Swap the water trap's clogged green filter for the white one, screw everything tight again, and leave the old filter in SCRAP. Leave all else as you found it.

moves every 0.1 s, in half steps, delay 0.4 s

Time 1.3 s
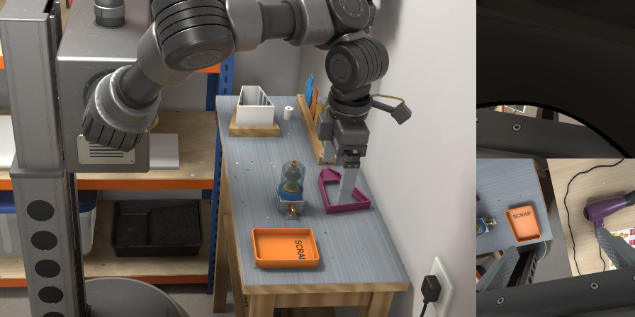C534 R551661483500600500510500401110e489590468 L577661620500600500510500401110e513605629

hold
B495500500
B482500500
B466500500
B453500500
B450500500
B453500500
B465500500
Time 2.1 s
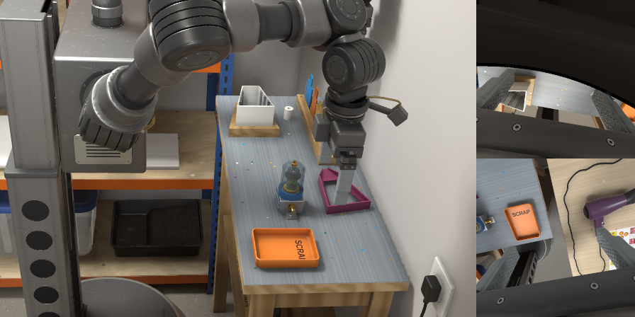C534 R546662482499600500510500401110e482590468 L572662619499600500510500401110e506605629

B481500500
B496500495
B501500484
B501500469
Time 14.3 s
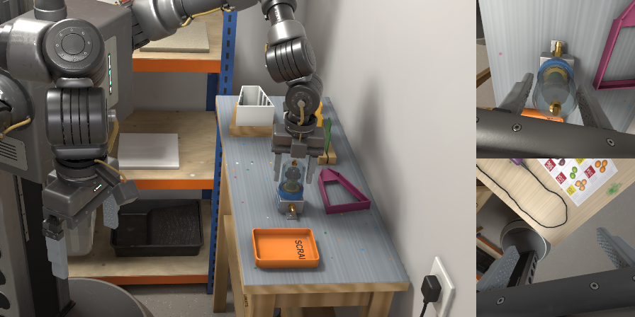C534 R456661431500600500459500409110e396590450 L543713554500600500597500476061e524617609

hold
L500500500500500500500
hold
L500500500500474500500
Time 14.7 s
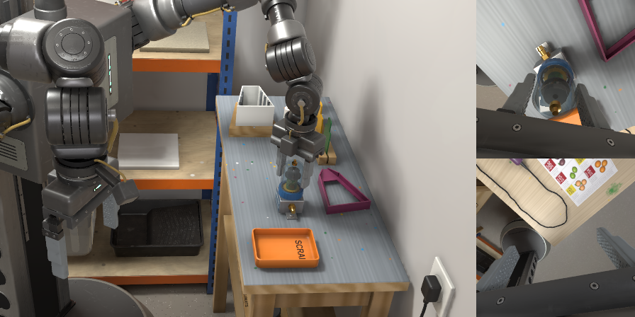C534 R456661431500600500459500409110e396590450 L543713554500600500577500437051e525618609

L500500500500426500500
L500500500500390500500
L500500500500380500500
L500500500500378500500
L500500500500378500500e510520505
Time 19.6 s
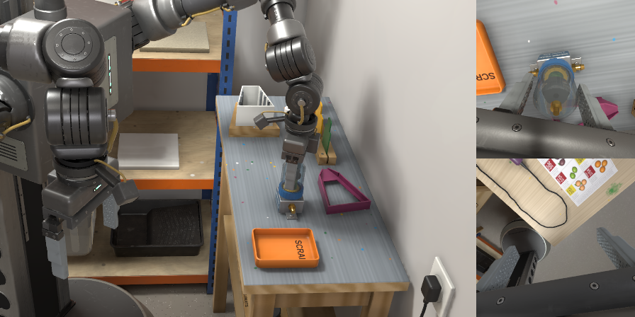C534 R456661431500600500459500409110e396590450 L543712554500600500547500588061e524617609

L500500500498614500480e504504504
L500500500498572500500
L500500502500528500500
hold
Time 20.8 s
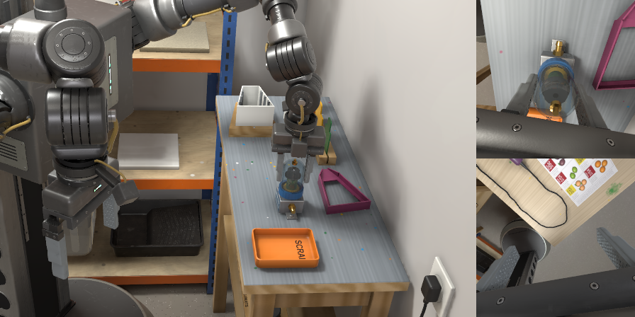C534 R456661431500600500459500409110e396590450 L543712554500600500595500531050e526621611

L500500500500378502500
L500500500500376502500e498496498
L500500500500378502500
L500500500500378500500e498496500
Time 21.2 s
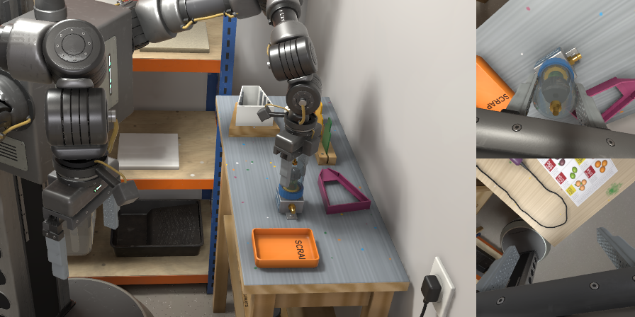C534 R456661431500600500459500409110e396590450 L543712554500600500546500589050e529625612

L500500500500378500500e500500502
L500500500500378500500e498496500
L500500500500376500500e500500502
L500500500498378500500e500498502
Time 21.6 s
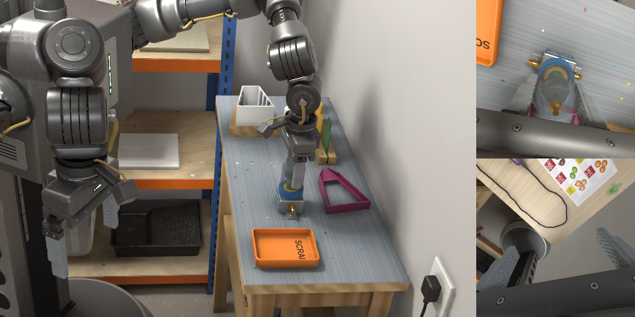C534 R456661431500600500459500409110e396590450 L543712554500600500460500592050e529625612

L500500500498376500500e502502502
L500500500498378500500e500498502
L500500500498378500500e502502502
L500500500498378500500
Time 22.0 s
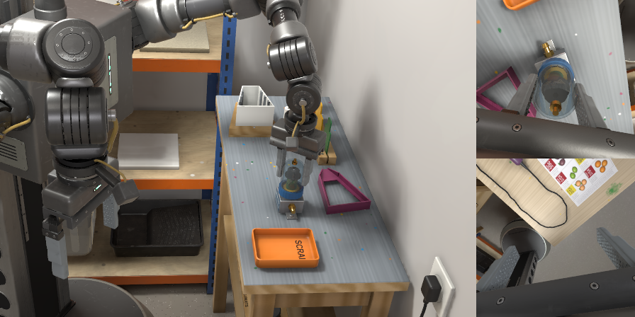C534 R456661431500600500459500409110e396590450 L543712554500600500404500527050e528624612

L500500500498386500500e502502502
L500500500498426500500
hold
hold
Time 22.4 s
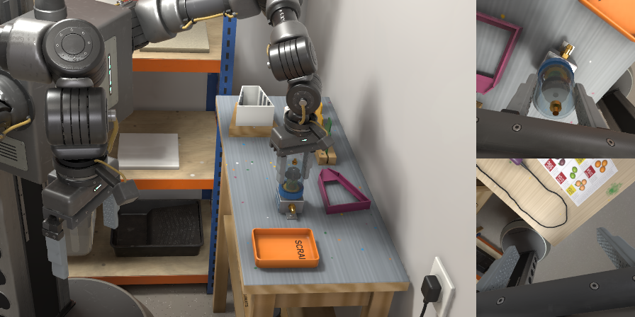C534 R456661431500600500459500409110e396590450 L543712554500600500418500443050e529626612

hold
L502500500500500500510
hold
hold
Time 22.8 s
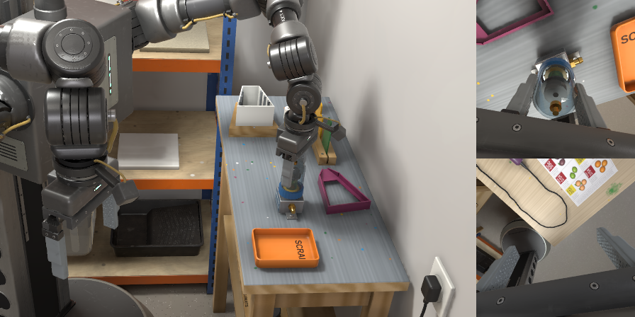C534 R456661431500600500459500409110e396590450 L543712554500600500450500413050e529625612

hold
L500500500500526500500
L498500500498574500500e492482497
L498498500498608500500
L500498500500620498500
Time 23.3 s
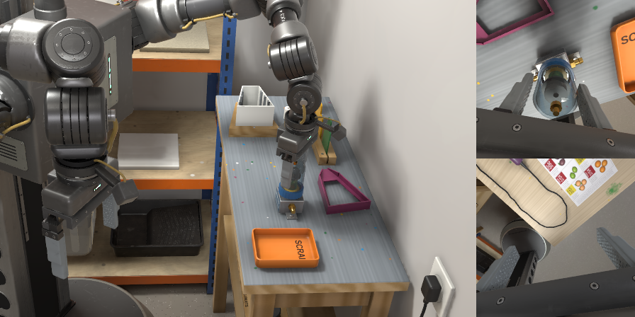C534 R456661431500600500459500409110e396590450 L543712554500600500450500413060e529625612

L500500500500624498500
L500500500500622500500e485474490
L500500500500622500500
L500498500500622500500e492488495
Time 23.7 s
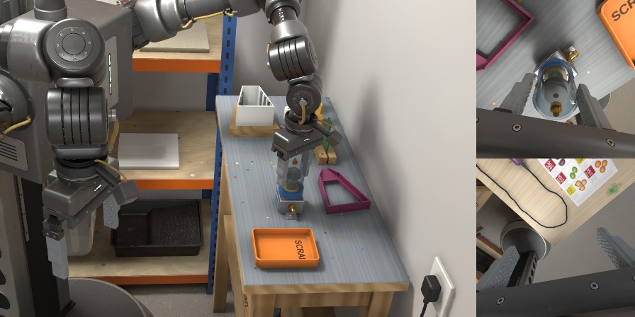C534 R456661431500600500459500409110e396590450 L543712554500600500412500453060e527621611

L500500502500624500500e500500500
L500500502500622500500e500500500
L500500500500622500500e502502502
L500498500500622500500
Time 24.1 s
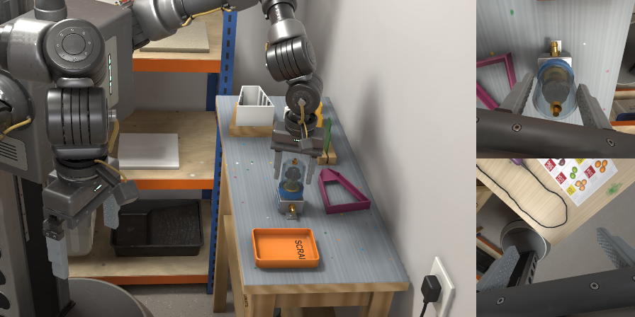C534 R456661431500600500459500409110e396590450 L543712554500600500408500539060e524617609

L500500500500622500500e500500500
L500500500500624498500
L500500500500624500500e502502502
L500498500500624500500e502502502
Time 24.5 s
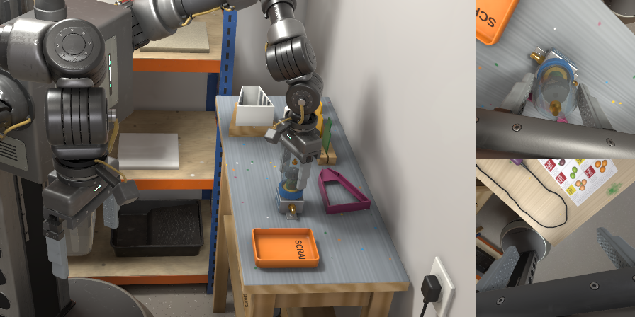C534 R456661431500600500459500409110e396590450 L543712554500600500471500596060e524617609

L500500500500620500500e502502502
L500500500500622500500e500502502
L500500500500622500500
L500500500500622500500e502502502
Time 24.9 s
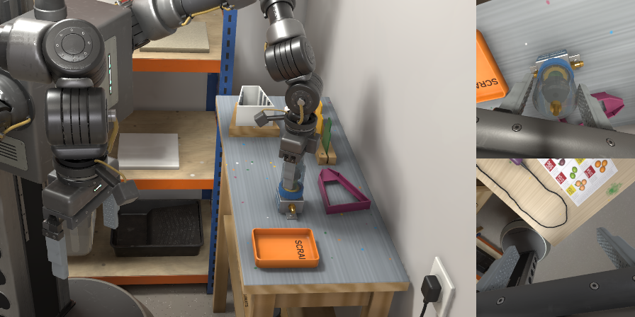C534 R456661431500600500459500409110e396590450 L543712554500600500556500583060e524617609

L500498500500594500480
L500500502500550500500
hold
hold
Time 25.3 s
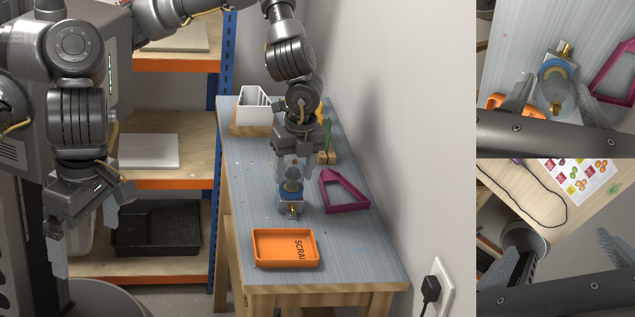C534 R456661431500600500459500409110e396590450 L543712554500600500600500509060e524617609

hold
hold
L500500500500474500500
L500500500500426500500
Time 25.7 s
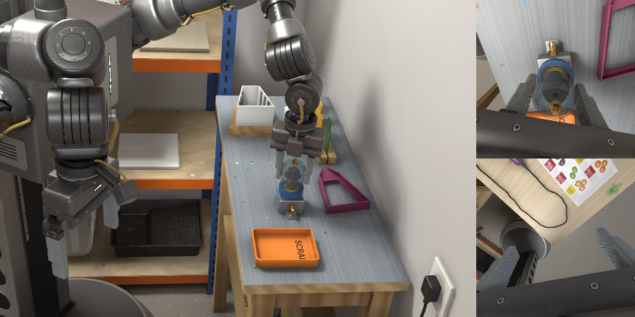C534 R456661431500600500459500409110e396590450 L543712554500600500597500476050e524617609

L500498500500390500500
L500498500500378500500
L500498500500378500500
L500498500500378500500
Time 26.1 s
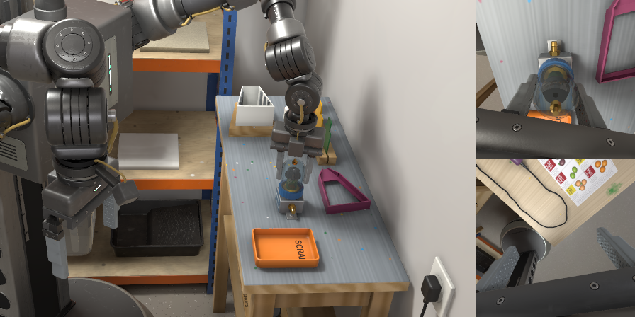C534 R456661431500600500459500409110e396590450 L543712554500600500600500499050e525618610

L500498500500376500500e507516507
L500498500500378500500e502504502
L500498500500376500500e500498502
L500496500500376500500e498494502
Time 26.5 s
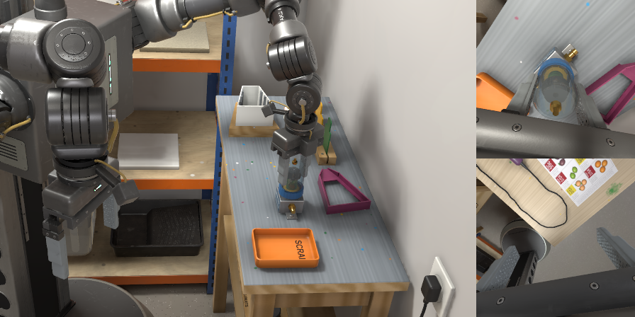C534 R456661431500600500459500409110e396590450 L543712554500600500564500576050e528624611

L500496500500378500500e500498502
L500496500500378500500e498496502
L500496500500376500500e500498502
L500496500500378500500e498496502
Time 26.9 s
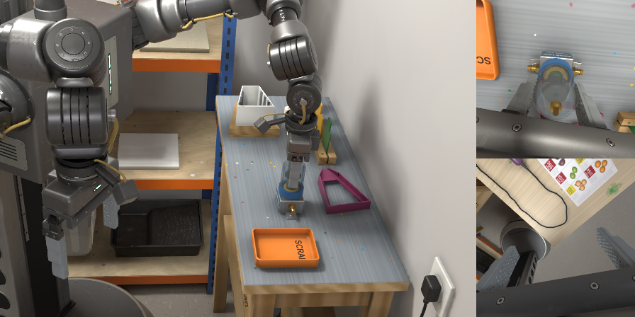C534 R456661431500600500459500409110e396590450 L543712554500600500471500596050e528624611

L500496500500378500500e500500502
L500496500500378500500e498496500
L500494500500378500500e500498500
L500494500500378500500e498496500
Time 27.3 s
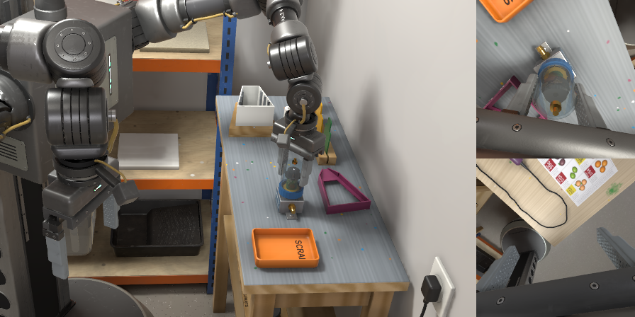C534 R456661431500600500459500409110e396590450 L543712554500600500412500547050e528624612

L500494500500378500500
L500494500500378500500e500500500
L500494500500404500500e496490498
L500498500500452500500
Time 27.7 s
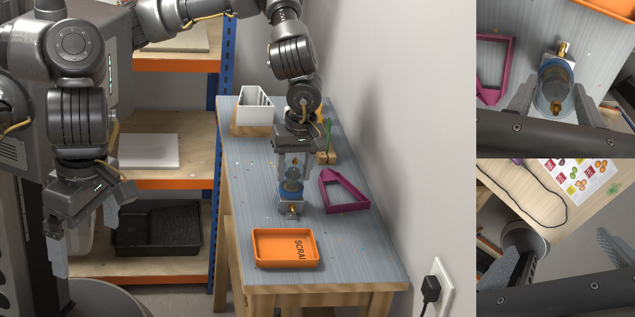C534 R456661431500600500459500409110e396590450 L543712554500600500407500462050e528624612

L500500502500486500500
L500500500
hold
L498488500
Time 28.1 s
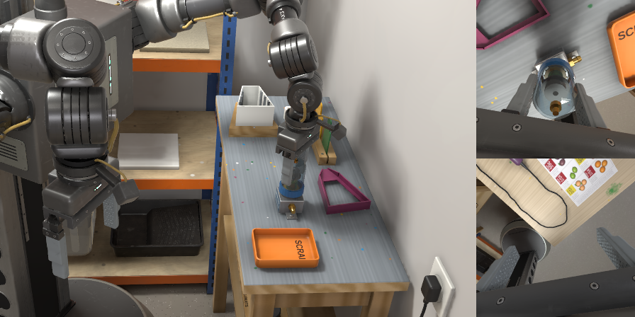C534 R456661431500600500459500409110e396590450 L543711554500600500450500413050e528624612

L498466502
L500440502500524500500
L500420500500564500500
L499424506500596500500e466436500
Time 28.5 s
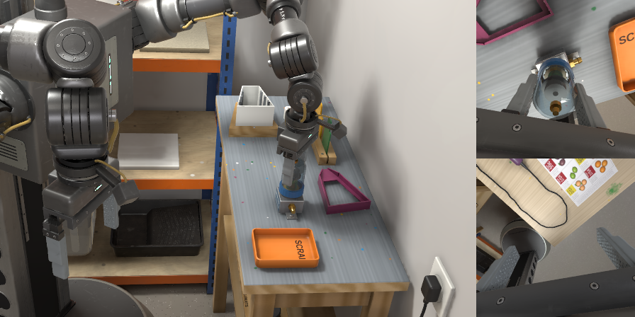C534 R456661431500600500459500409110e396590450 L543710554500600500450500413050e528623612

L501446514500608500500e469444509
L503472532500610500500
L505490553500608500500
L507506569500606500500
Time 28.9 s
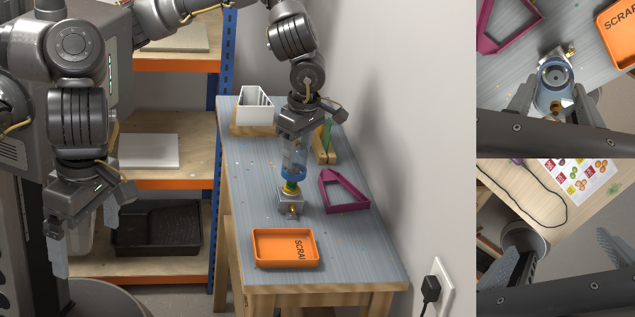C534 R456661431500600500459500409110e396590450 L543696555500600500420500439050e523613613

L506520577500608500500
L506532577500608500500e511506568
L504544573500608500500e521528569
L505556563500608498500e524538559
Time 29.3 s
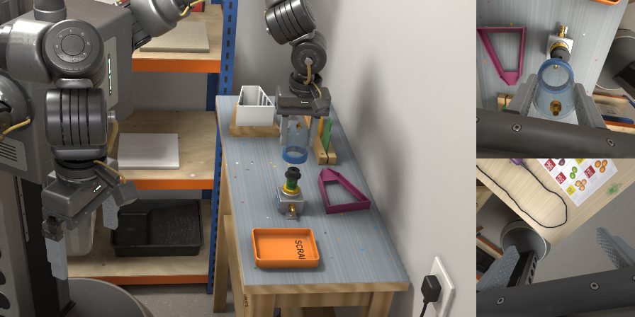C534 R456661431500600500459500409110e396590450 L544693564500600500401500514050e521607621

L504566555500610498500e527550549
L504566543500610500500e524546537
L503564528500608500500e524548525
L500556516500608500500e519540510
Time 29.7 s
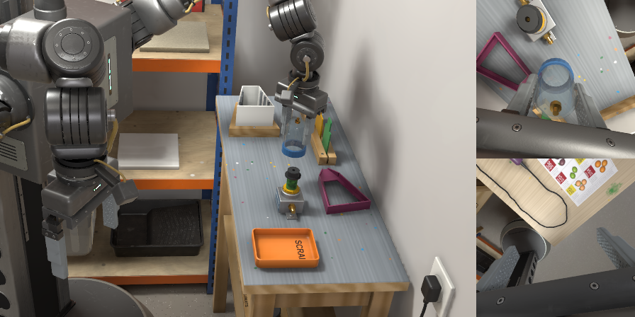C534 R456661431500600500459500409110e396590450 L545702579500600500439500579050e524611635

L499546508500608500500e517540506
L500536504500586500500e514534503
L500532502500544498500
L500522500
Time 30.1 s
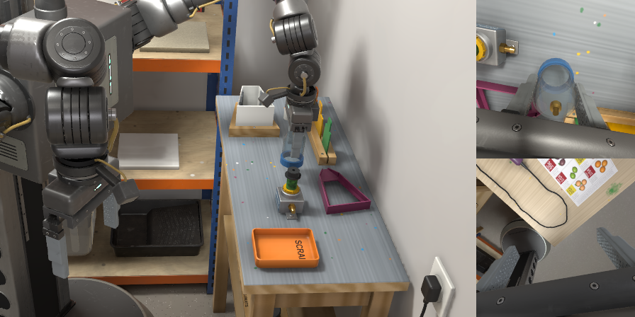C534 R456661431500600500459500409110e396590450 L546715586500600500514500599050e529621640

hold
hold
hold
L500502500
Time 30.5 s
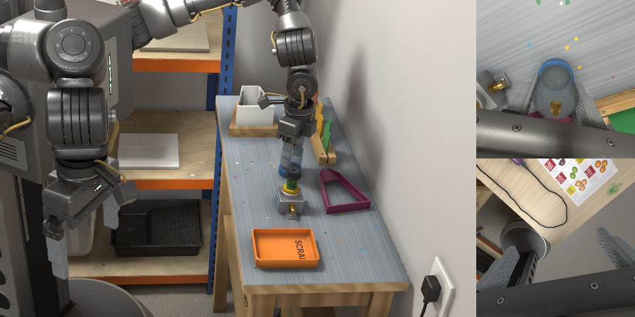C534 R456661431500600500459500409110e396590450 L546722587500600500550500586050e531626641

L500502500500500500516
hold
hold
hold
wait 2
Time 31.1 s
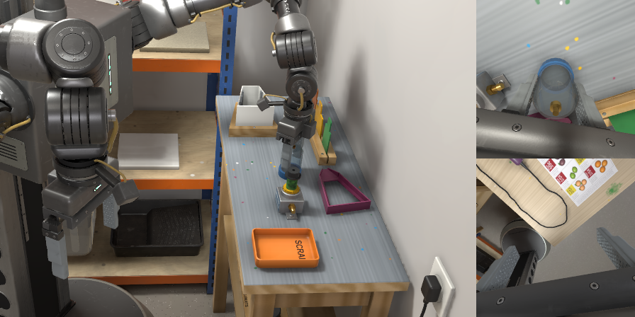C534 R456661431500600500459500409110e396590450 L546722587500600500550500586050e531626640

L500486500
L500464500
L500440500500526500500
L500424500500570500500
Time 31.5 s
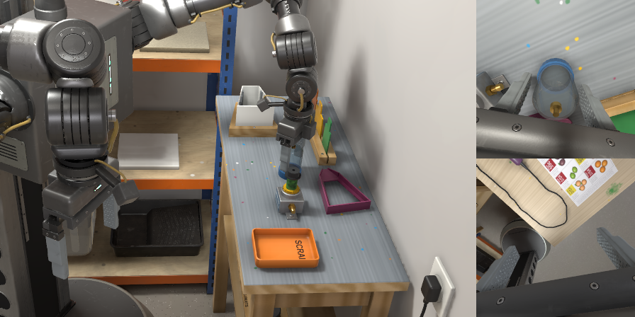C534 R456661431500600500459500409110e396590450 L546722587500600500550500587066e531627640

L499424494500602500474
L498440482500612500500e474448481
L496458461500614500500e478454459
L495466437500614500500
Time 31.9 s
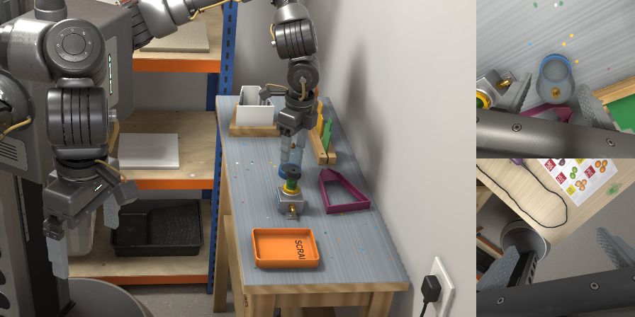C534 R456661431500600500459500409110e396590450 L546711586501600500568500573066e528620642

L494476419502614500500
L493484411500616500500e493494415
L493496413500614500500e492502419
L492508419500614500500
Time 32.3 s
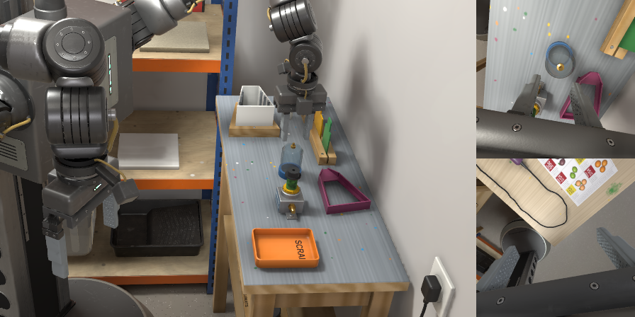C534 R456661431500600500459500409110e396590450 L545701579500600500600500500040e524610634

L495520435500614500500
L497528455500614500500
L499532476498590500500
L499534490498546500500
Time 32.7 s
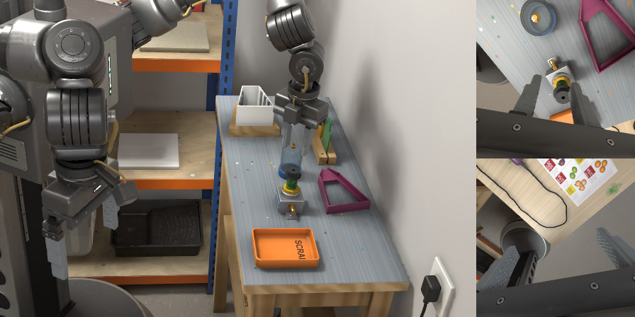C534 R456661431500600500459500409110e396590450 L544700561500600500567500426040e521609616

L500526498498512500475
L502512502500500500500
L500502502
hold
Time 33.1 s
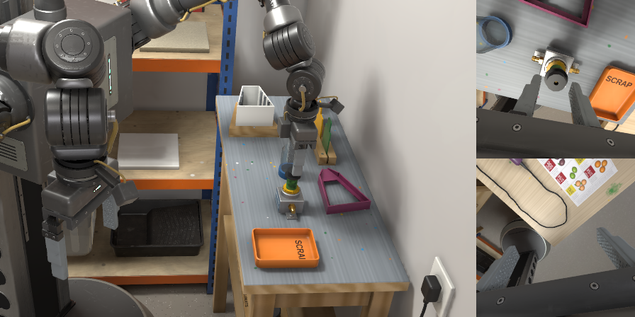C534 R456661431500600500459500409110e396590450 L543706554500600500512500401040e520611609

hold
hold
hold
hold
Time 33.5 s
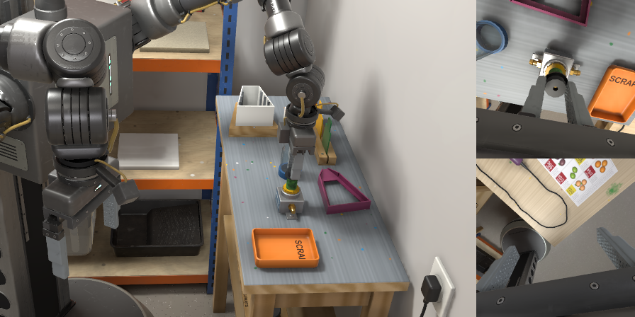C534 R456661431500600500459500409110e396590450 L543708554500600500512500401027e521612609

L498500500500452500500
L498500500500402500500
L498500500500380500500
L498500500500378502500
L500500500498378502500
L500500500498378500500e512518505
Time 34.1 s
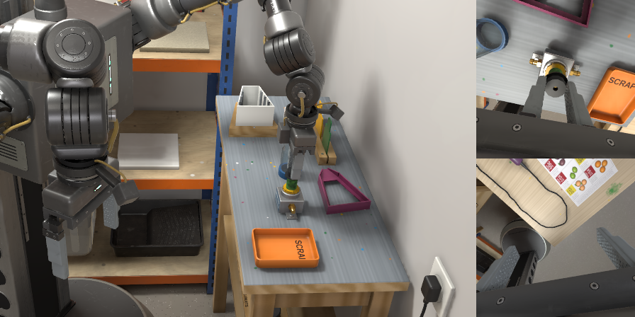C534 R456661431500600500459500409110e396590450 L543708554500600500533500406027e522613609

L500500500500380500500
L500500498500382500500
L500500498500378500500e508516503
L500498498500378500500e504508500
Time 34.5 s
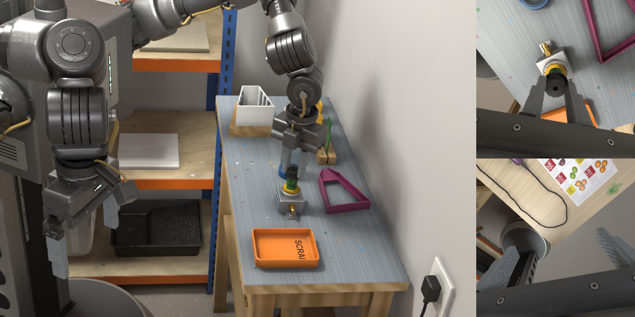C534 R456661431500600500459500409110e396590450 L543708554500600500594500466027e525618611

L500498498500380500500e500500500
L502498500500382500500e500498500
L502500500500380500500e500500500
L502500500500378500500e500500500
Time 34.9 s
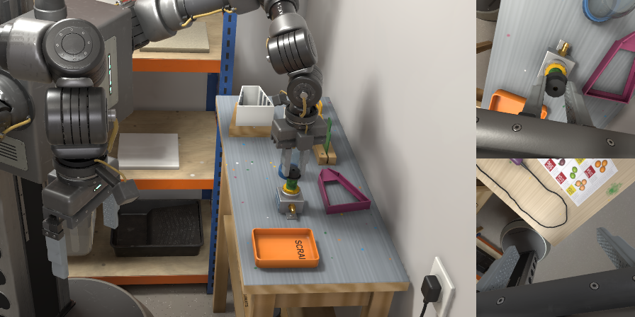C534 R456661431500600500459500409110e396590450 L543708554500600500587500550027e527621612

L502500500500380500500e498498500
L502500500500380500500e500500500
L502498500500380500500e500500502
L502498500500380500500e500498502
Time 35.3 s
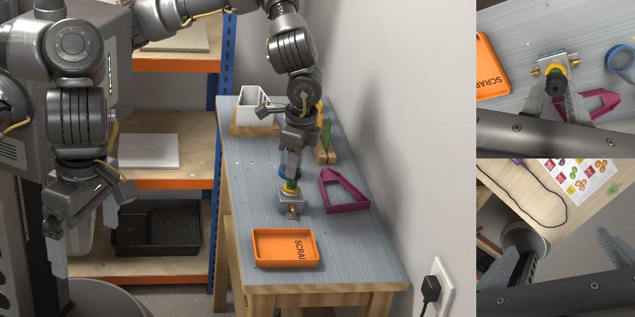C534 R456661431500600500459500409110e396590450 L543708554500600500519500598027e527621612

L502498500500378500500e500498502
L502498502500380500500e500498502
L502498502500380500500e500498502
L500498502500380500500e500500500
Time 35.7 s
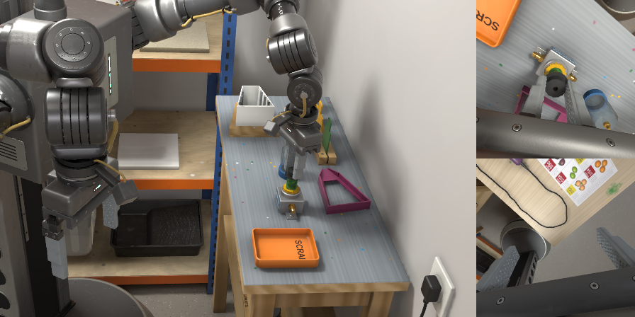C534 R456661431500600500459500409110e396590450 L543708554500600500437500578027e527621612

L500498502500380500500e500500500
L500498502500380500500e498498500
L500498502500378500500
L500498502500386500500
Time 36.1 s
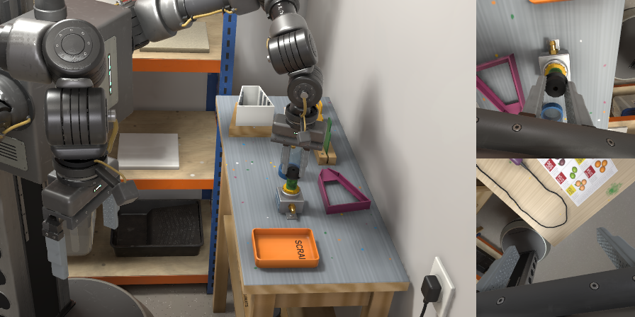C534 R456661431500600500459500409110e396590450 L543708554500600500400500502027e527621612

L500498502500426500500e506510503
hold
hold
hold
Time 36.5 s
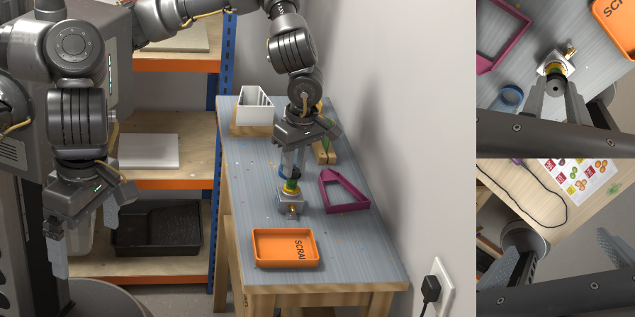C534 R456661431500600500459500409110e396590450 L543708554500600500434500425027e528623612

L500500502500500500511
hold
hold
hold
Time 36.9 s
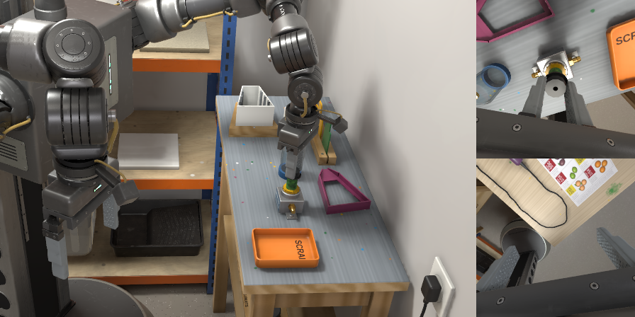C534 R456661431500600500459500409110e396590450 L543708554500600500452500412027e528623612

L498500500500508500500
L498500498500550500500
L500498498500596500500
L500498500500618500500e486474495
L500500502500622500500
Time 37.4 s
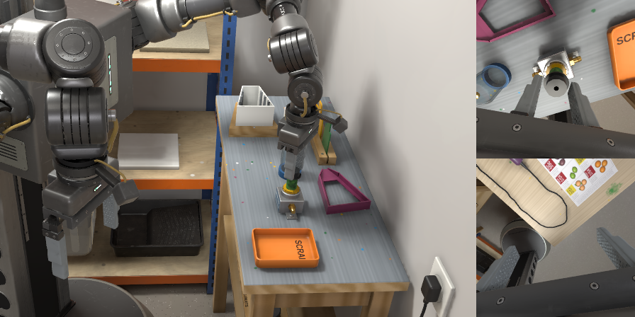C534 R456661431500600500459500409110e396590450 L543708554500600500452500413038e528623612

L500500502500622500500
L500500500500620500500e487476493
L500500500500624500500
L498498500500622500500
